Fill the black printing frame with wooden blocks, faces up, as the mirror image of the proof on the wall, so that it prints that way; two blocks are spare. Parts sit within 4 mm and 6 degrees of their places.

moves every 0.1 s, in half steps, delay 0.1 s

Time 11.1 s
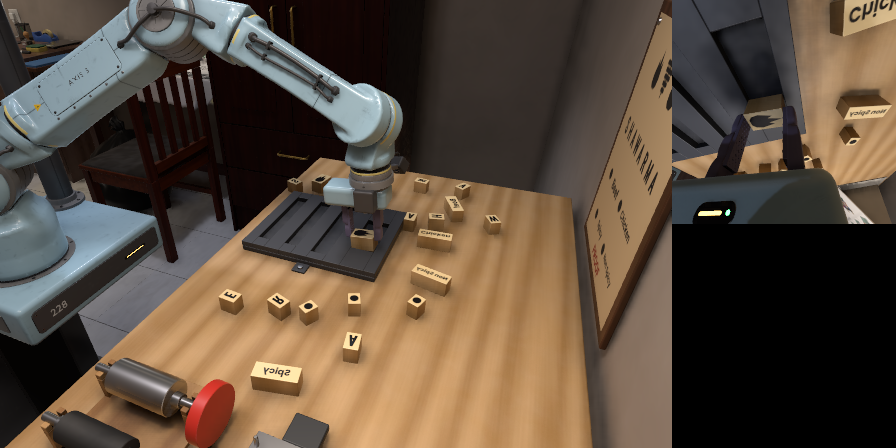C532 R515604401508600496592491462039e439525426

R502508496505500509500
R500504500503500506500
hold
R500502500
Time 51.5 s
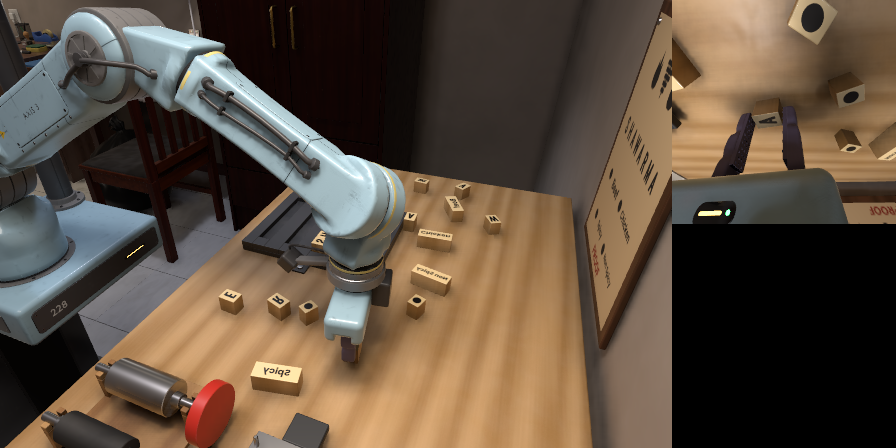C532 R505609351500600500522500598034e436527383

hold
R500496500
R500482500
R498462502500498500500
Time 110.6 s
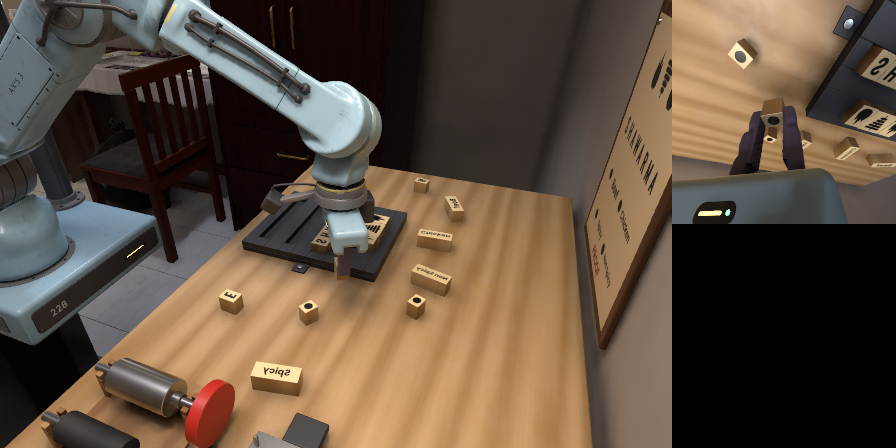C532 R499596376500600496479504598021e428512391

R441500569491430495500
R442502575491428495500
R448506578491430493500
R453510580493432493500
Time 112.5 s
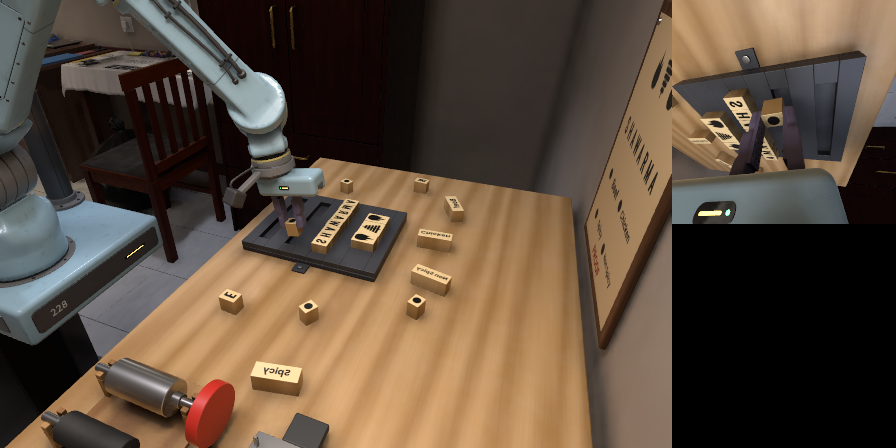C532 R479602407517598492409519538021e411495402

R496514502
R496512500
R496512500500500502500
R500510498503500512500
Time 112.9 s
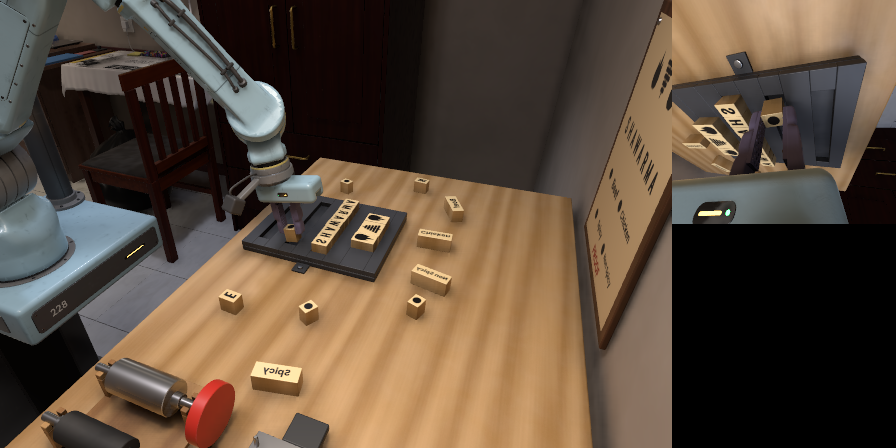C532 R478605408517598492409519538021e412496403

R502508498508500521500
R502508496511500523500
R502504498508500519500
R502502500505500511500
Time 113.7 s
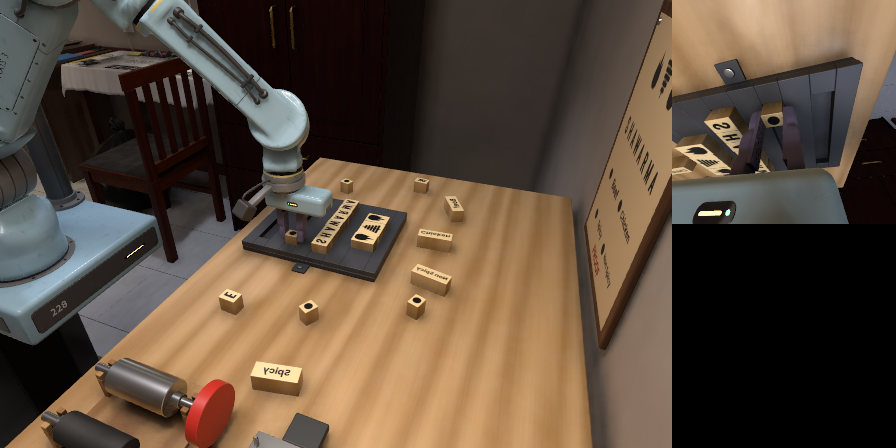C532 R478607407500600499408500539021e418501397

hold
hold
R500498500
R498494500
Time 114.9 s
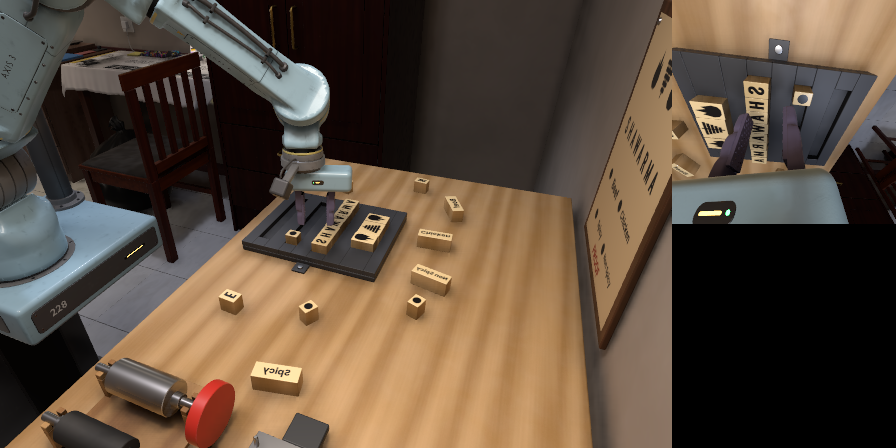C532 R489599405500599486400500499043e420502398

R622498496475412493500
R636500511474412487500
R644502524478412482500
R652502543482410480500
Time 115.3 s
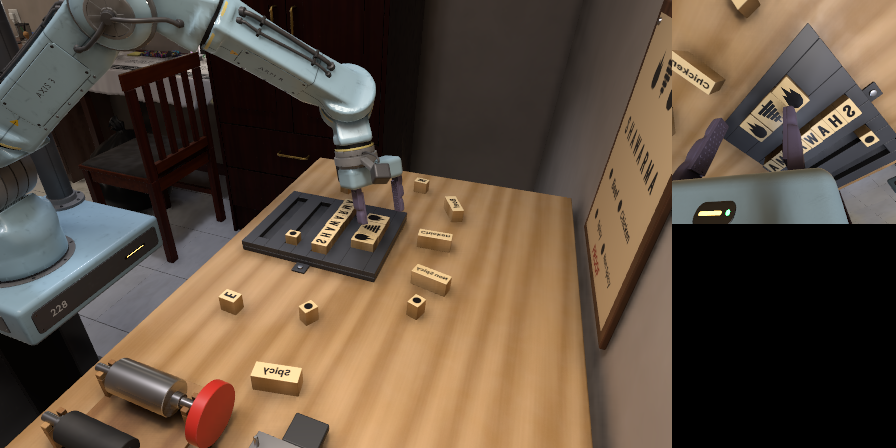C532 R516599406520594474421500439068e431514402

R649506556485412477500
R639512569489418475500
R623516577493426477500
R590514564496442480500
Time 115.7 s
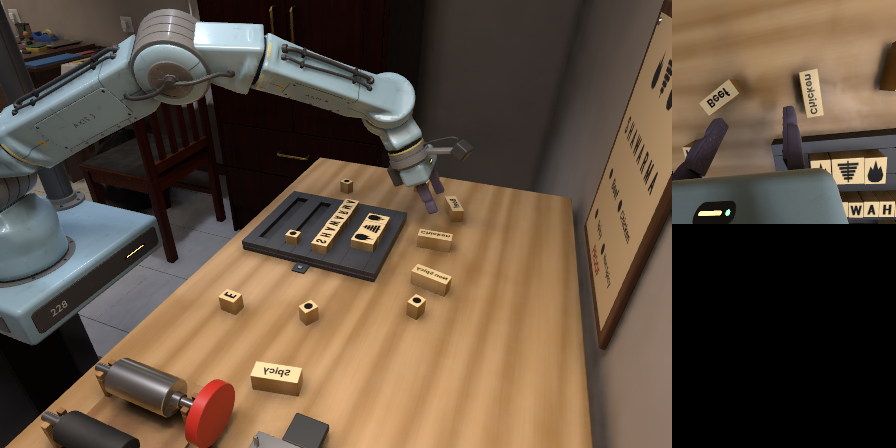C532 R546601419548587486472500404068e444532405

R555510544498462486500
R527504525501480492500
hold
hold
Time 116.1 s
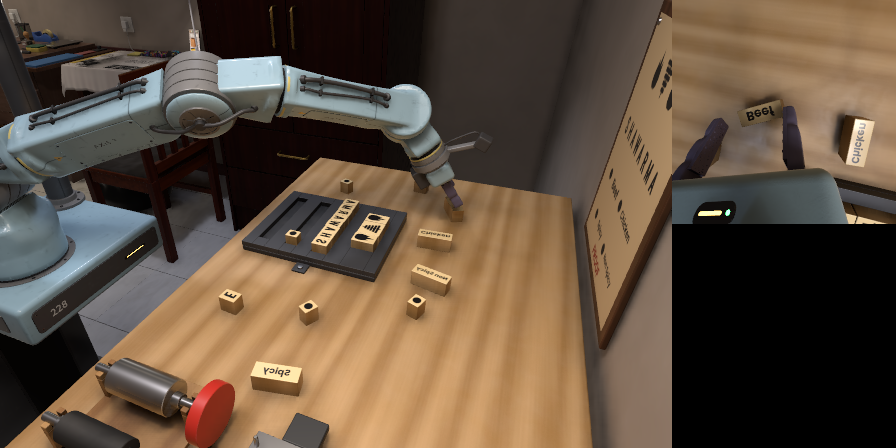C532 R556603427556583498496500400068e450546407

R500498500
hold
hold
hold
R500512500
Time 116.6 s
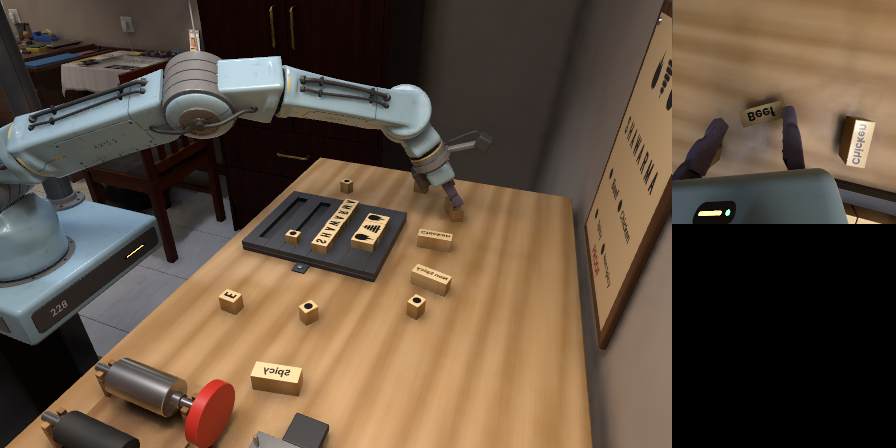C532 R556602427556583498496500400068e450546407

R502522498500502498500
R502528498
R500526500
R500520500
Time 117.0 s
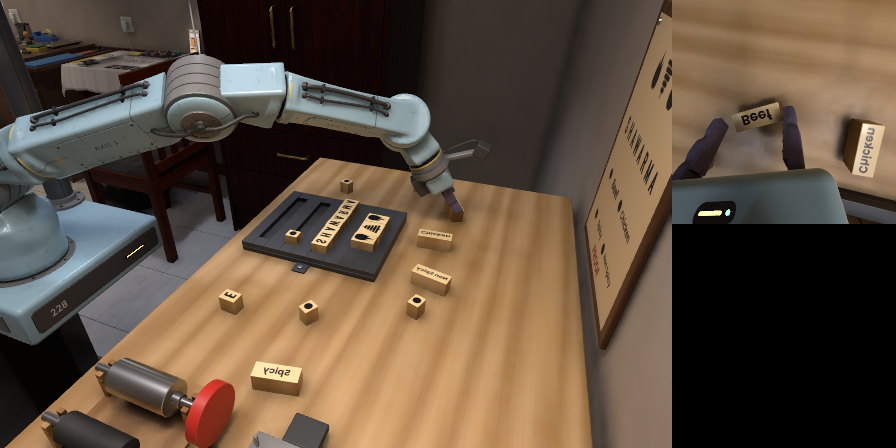C532 R557607427557582497495500400068e450547407

R500510500500500500481
hold
hold
hold
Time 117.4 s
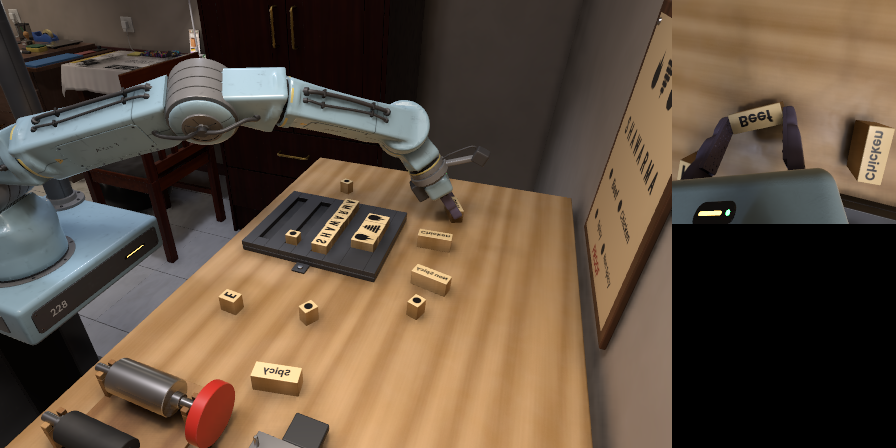C532 R557609427557582497495500400058e450548407

R500496500
R500482500
R500462500
R490444503500506500500
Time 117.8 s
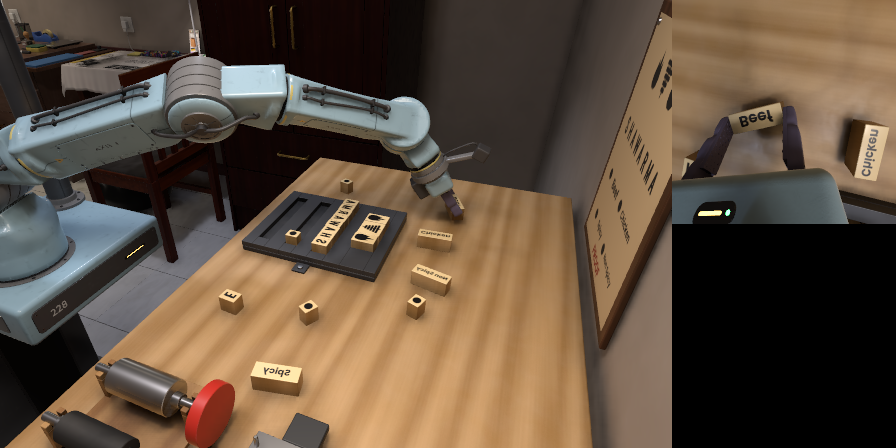C532 R557606427557582497495500400058e450547407

R477440511500514500500
R456456519500528500500
R434482525500540502500
R419496529500548502500
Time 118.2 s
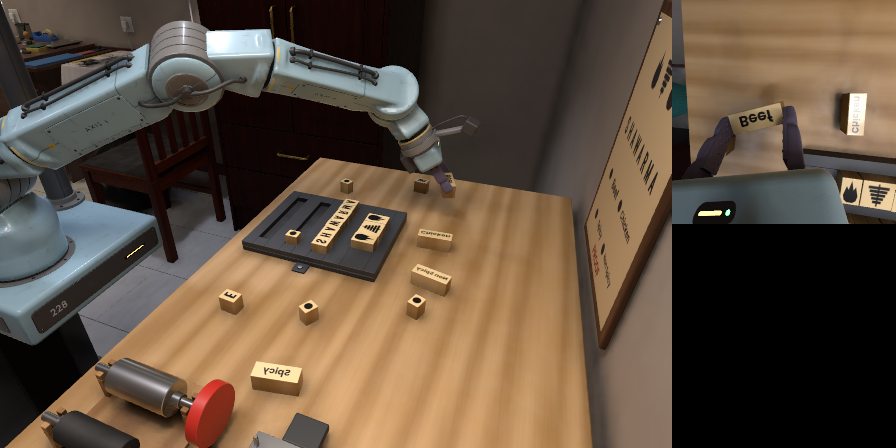C532 R550596430556582489480500402058e446536410

R411500532500550500500
R405512535500552500500
R407526535500550502500
R423542529500540502500
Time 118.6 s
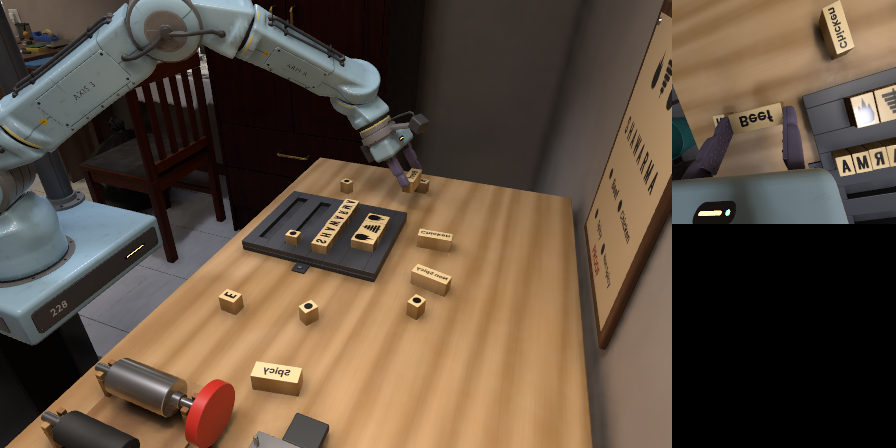C532 R530597437549582470447501416058e437522422

R444552522500528500500
R469548514500516500500
R489532505e509514505
R498520500
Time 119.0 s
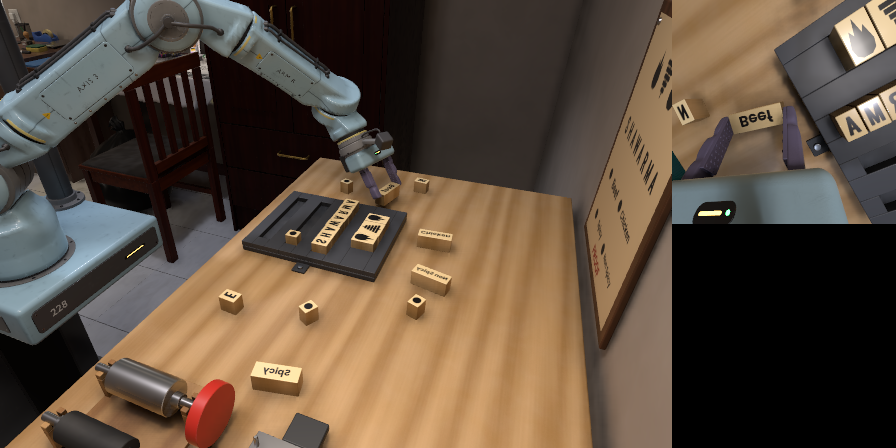C532 R520607441542582462432501426058e435521431

R500512500
R500506502
hold
hold
R500502500500500500510
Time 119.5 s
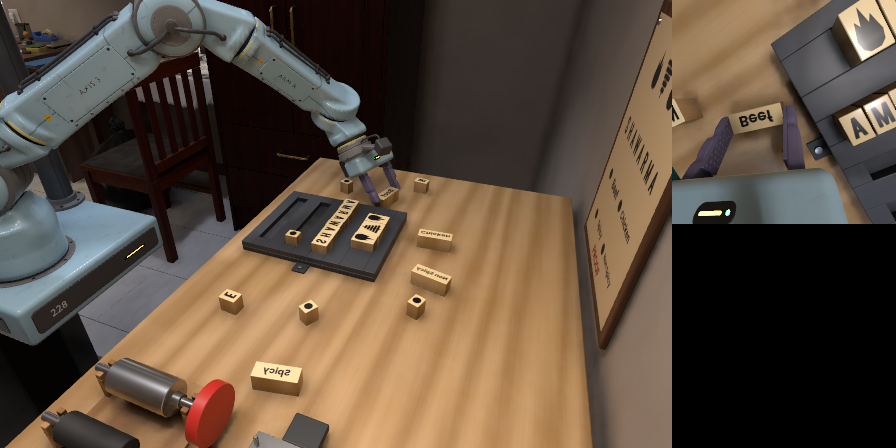C532 R520609441542582463432501426058e436522431

R500502500500500500507
hold
hold
R500498498
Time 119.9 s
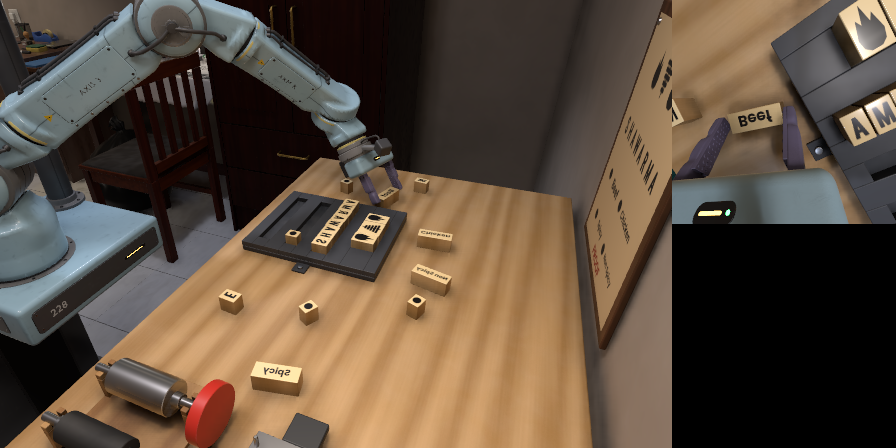C532 R520609441542582463432501426065e436522431

R498492496
R496480496500502502500
R496468496500504502500
R491464493504516504500
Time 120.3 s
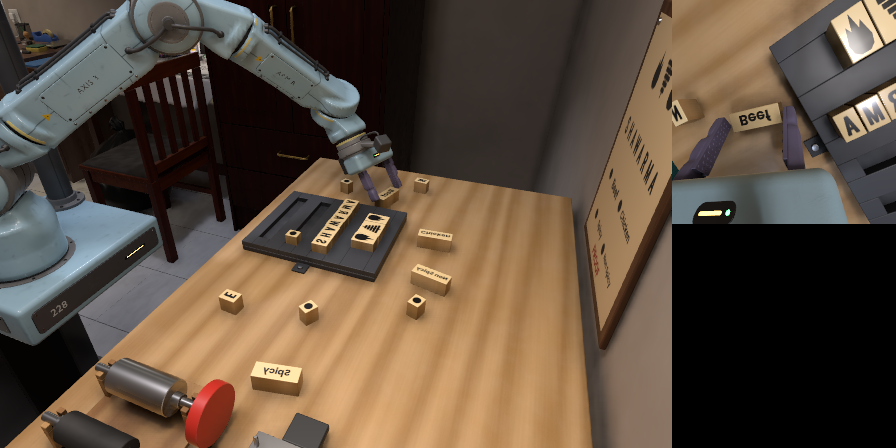C532 R520606440541583462432501427065e435521431

R480470484511536509500
R472480483517556512466
R467492490524572513500
R470502503528580513500
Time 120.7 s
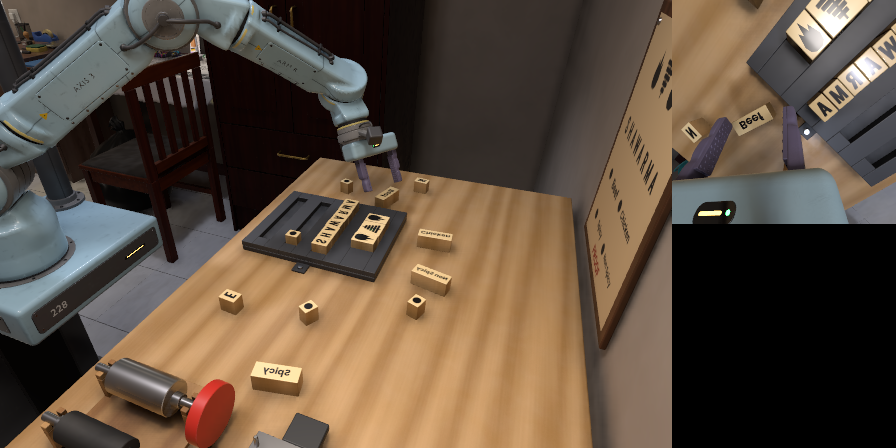C532 R515601437524589460412502452058e435519429

R482504516531584509500
R495504529533586504500
R512504535534586498500
R528508537531582492500
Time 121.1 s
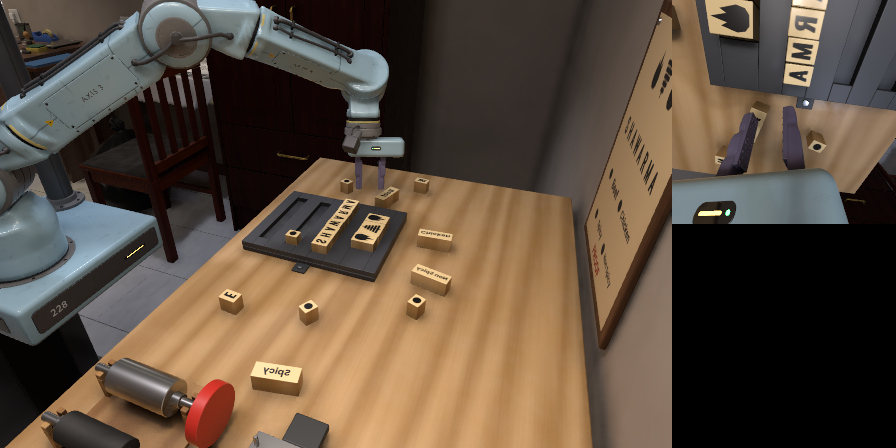C532 R512601441498597477401501514031e439525427

R542510534527576489500
R545512527521562490500
R536508516515544490500
R521504508507524493500
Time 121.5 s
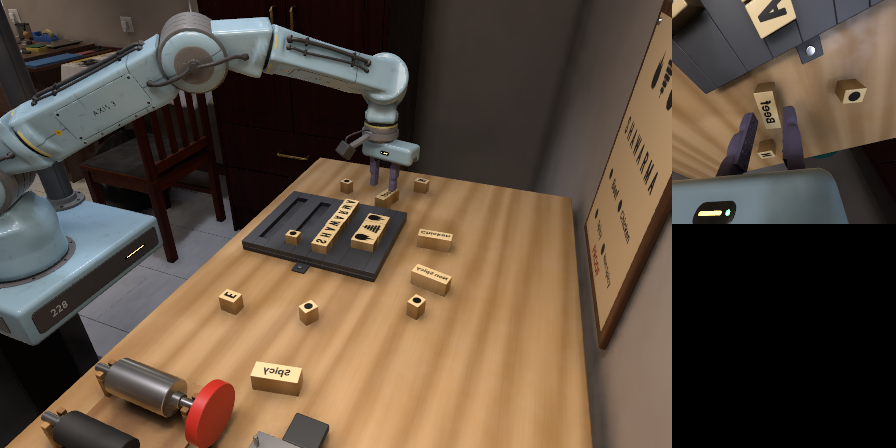C532 R520604448498600497421500562031e444535426

R508500501504510498500
R502502500
hold
hold
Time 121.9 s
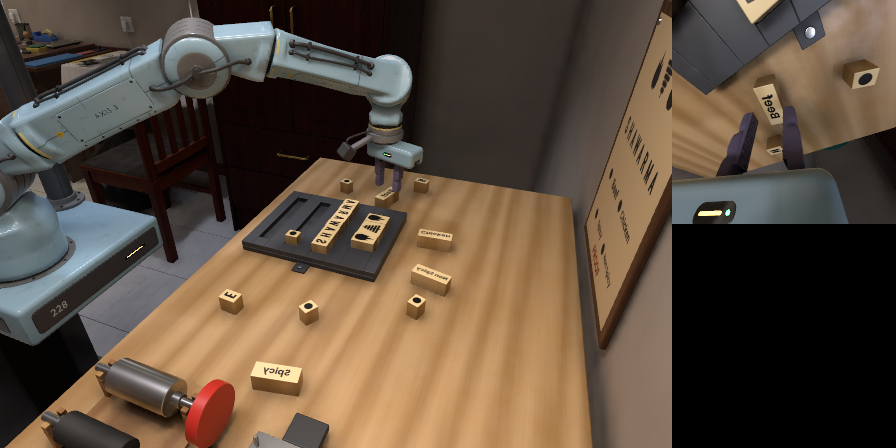C532 R522604448500600500426500568031e445537426

hold
R500510500500496500500
R500520500500492500500
R500526498
R500524498500496500500
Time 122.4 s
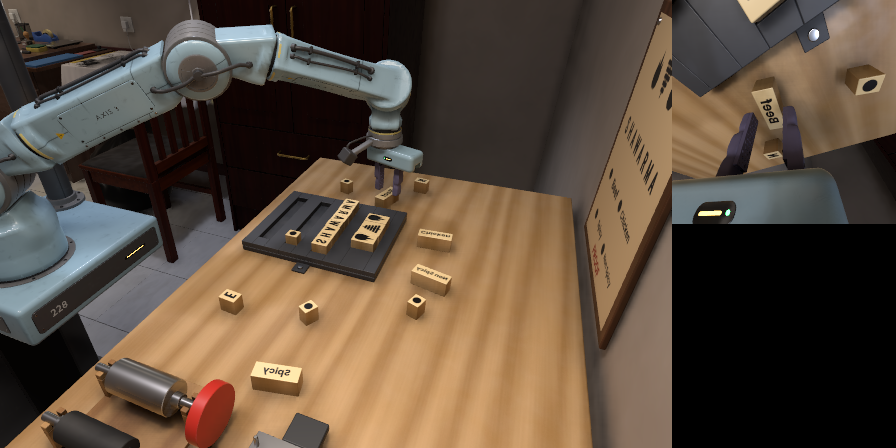C532 R522607448500600500424500565031e445537426

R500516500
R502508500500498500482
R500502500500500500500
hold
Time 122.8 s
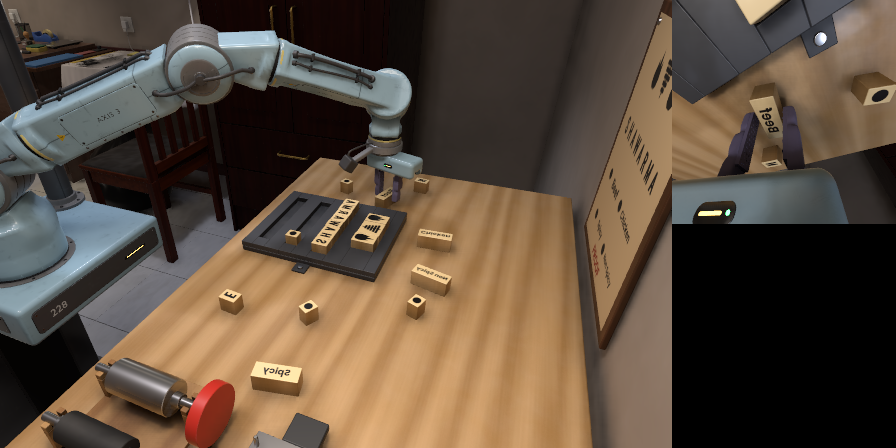C532 R522610448500600500423500564025e446539426

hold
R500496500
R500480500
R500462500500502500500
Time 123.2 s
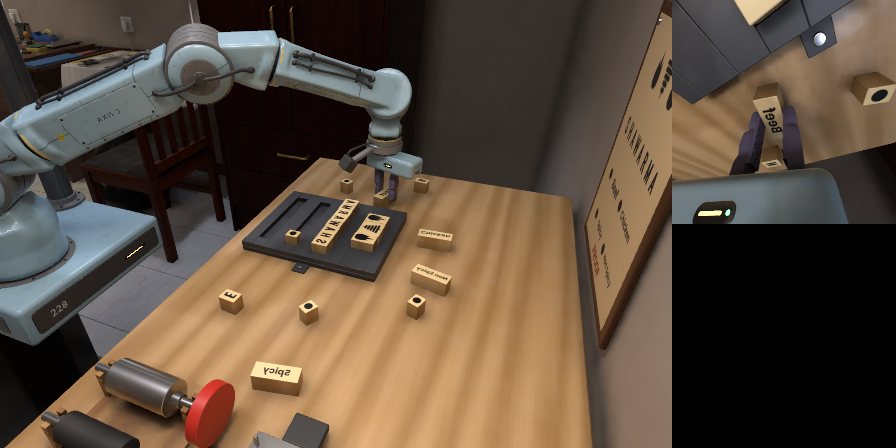C532 R522609448500600500423500564021e446539426

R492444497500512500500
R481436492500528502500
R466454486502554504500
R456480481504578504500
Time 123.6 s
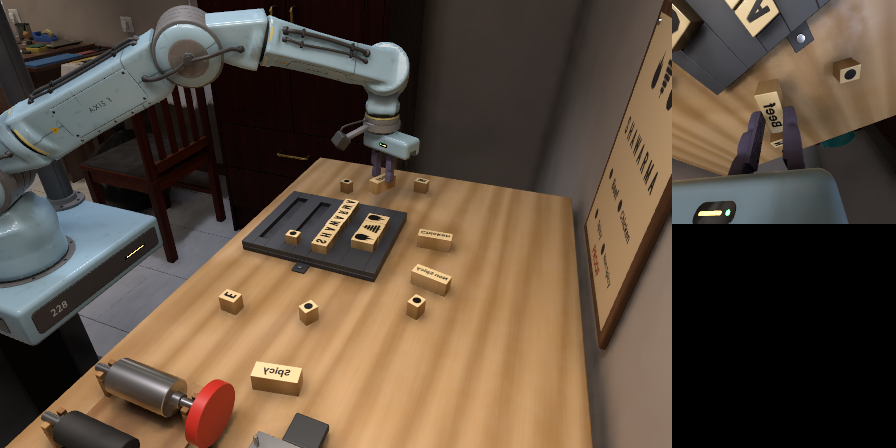C532 R519597447499600501434499575021e443532425

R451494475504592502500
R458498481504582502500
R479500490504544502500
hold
